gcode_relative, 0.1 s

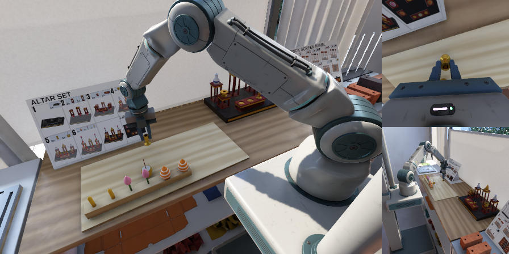R 543 361 95, 0 0 -100, -17 -99 0, 21. Base. Camera -99 413 587, 74 -30 -60, -41 -91 -6

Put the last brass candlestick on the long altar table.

G91 G1 X2.9 Y-23.8 Z4.1 A0.0 B0.0 C0.0 S17.3
